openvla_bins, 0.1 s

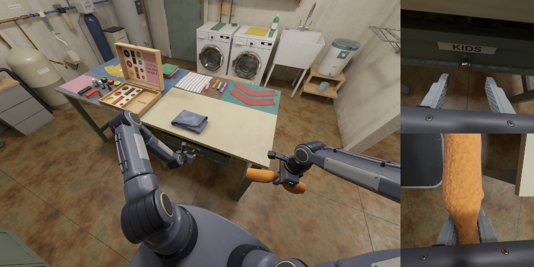R 330 198 625, -8 62 78, 33 -73 60, 26. L -69 142 974, 29 -4 96, 91 31 -27, 55. Base. Head 24 50. Camera 1563, 0 -64 -77

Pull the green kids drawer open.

128 128 128 128 128 128 58 130 128 133 128 128 128 127 128 128 128 128 128
